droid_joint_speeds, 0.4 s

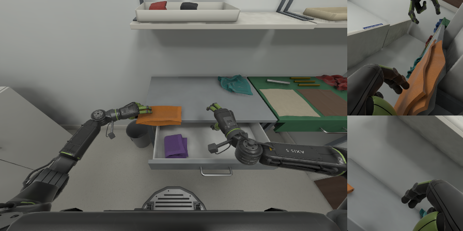R joints 61 67 -97 140 -25 -65 98, 446 -180 850, 64 12 -76, 75 13 65, 71, tips 15 3 124, 24 90 125, 7 90 125, -10 40 66, -22 39 60. L joints 25 38 -25 80 122 -54 -105, 538 163 772, 50 -55 -67, 0 77 -64, 65, tips 15 -7 124, 24 -86 125, 7 -87 125, -10 -40 66, -21 -39 60. Torso joints 315. Base. Head 0 50. Camera 99 0 1279, 64 0 -77, 0 -100 0

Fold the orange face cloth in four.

[0.00, 0.00, 0.00, 0.00, 0.00, 0.00, 0.00, 0.25, 0.000, 0.000, 0.000, 0.000, 0.000, 0.000, 0.000, 0.000, 0.000, 0.000, 0.000, 0.000, 0.000, 0.000, 0.000, 0.01, 0.02, 0.01, 0.02, 0.00, 0.00, 0.03, 0.42, 0.000, -0.012, 0.000, 0.000, 0.009, 0.000, 0.000, 0.006, 0.000, 0.000, 0.000, -0.002, 0.000, 0.000, 0.000, 0.000, 0.000, 0.000, 0.000, 0.00, 0.00]
